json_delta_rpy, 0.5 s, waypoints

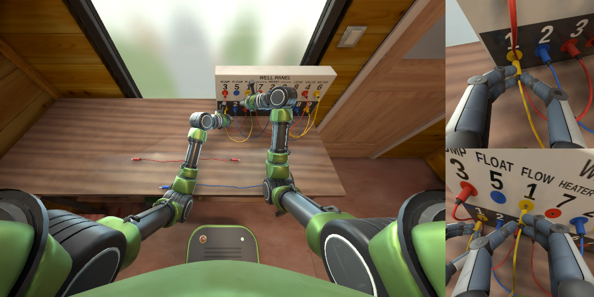R 706 -124 171, 84 7 -54, 25 -93 26, 8, tips 0 -12 146, 12 12 147, -12 13 147. L 705 -11 65, 84 -14 -53, -25 -96 -14, 6, tips 0 10 145, 12 -13 146, -12 -13 147. Base. Head 0 56. Camera 105 0 638, 55 0 -83, 0 -100 0

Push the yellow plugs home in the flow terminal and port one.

{"right": {"position": {"x": 1.4, "y": 0.4, "z": 0.7}, "grip": 0.00, "thumb": {"thumb_x": 0.0, "thumb_y": 11.1, "thumb_z": -3.5}, "index": {"index_x": 0.0, "index_y": -10.0, "index_z": -2.6}, "middle": {"middle_x": 0.0, "middle_y": -9.1, "middle_z": -2.0}}, "left": {"position": {"x": 1.1, "y": -1.2, "z": 1.2}, "grip": 0.00, "thumb": {"thumb_x": 0.0, "thumb_y": -3.9, "thumb_z": -1.7}, "index": {"index_x": 0.0, "index_y": 5.5, "index_z": -0.8}, "middle": {"middle_x": 0.0, "middle_y": 9.7, "middle_z": -1.7}}}
